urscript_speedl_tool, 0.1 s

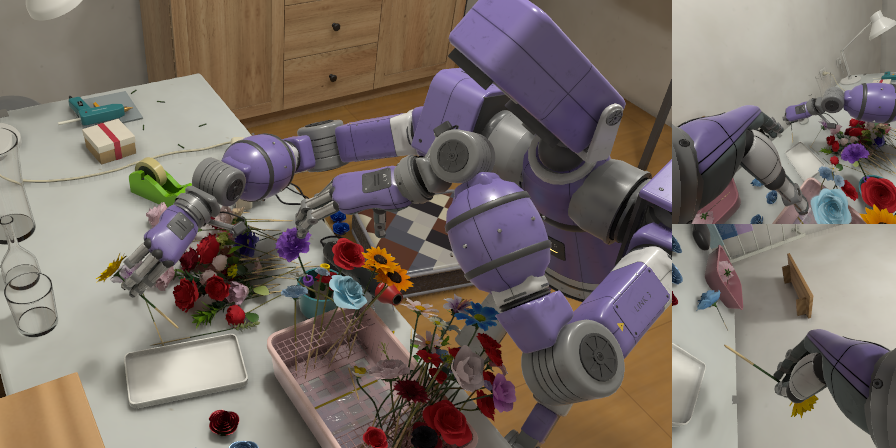R -276 848 862, -68 66 -31, 1 -42 -91, 1, tips 14 38 124, 24 54 125, 6 54 126, -10 41 64. L 49 686 839, -21 95 21, 98 20 6, 96, tips 15 12 123, 21 -106 124, 4 -106 125, -13 -107 122. Base. Camera 1737, 4 63 77, 100 -6 0

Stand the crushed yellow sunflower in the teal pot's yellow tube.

speedl(in_tool([-0.109, 0.029, -0.040, -0.18, -0.61, 0.33]), a=5) # right
rq_move(255) # right
set_thumb([0.000, 0.000, 0.000]) # right
set_index([0.000, 0.000, 0.000]) # right
set_middle([0.000, 0.000, 0.000]) # right
set_ring([0.000, 0.000, 0.000]) # right
speedl(in_tool([0.000, 0.000, 0.000, 0.00, 0.00, 0.00]), a=5) # left
rq_move(0) # left
set_thumb([0.000, 0.000, 0.000]) # left
set_index([0.000, 0.000, 0.000]) # left
set_middle([0.000, 0.000, 0.000]) # left
set_ring([0.000, 0.000, 0.000]) # left
set_base([0.000, 0.000, 0.00])
